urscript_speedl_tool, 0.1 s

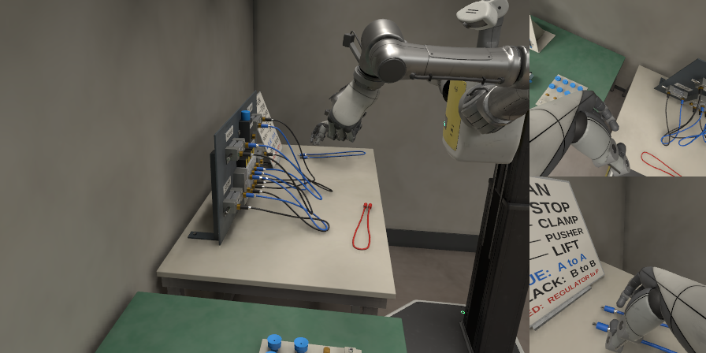R 226 680 2125, -53 84 -13, -20 2 98, 12, tips 16 31 122, 18 71 124, 7 47 80, -11 43 71. L 192 295 1036, 25 67 70, 67 -64 37, 12, tips 16 -31 122, 18 -71 124, 7 -47 80, -11 -43 71. Base. Camera 759, 0 37 93, 100 0 0

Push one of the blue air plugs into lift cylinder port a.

speedl(in_tool([-0.038, 0.012, 0.041, -0.02, -0.04, -0.04]), a=5) # right
rq_move(225) # right
set_thumb([0.000, 0.000, 0.000]) # right
set_index([0.000, 0.000, 0.000]) # right
set_middle([0.000, 0.000, 0.000]) # right
set_ring([0.000, 0.000, 0.000]) # right
speedl(in_tool([0.003, 0.002, 0.002, 0.00, 0.00, 0.00]), a=5) # left
rq_move(226) # left
set_thumb([0.000, 0.000, 0.000]) # left
set_index([0.000, 0.000, 0.000]) # left
set_middle([0.000, 0.000, 0.000]) # left
set_ring([0.000, 0.000, 0.000]) # left
set_base([0.000, 0.000, 0.00])
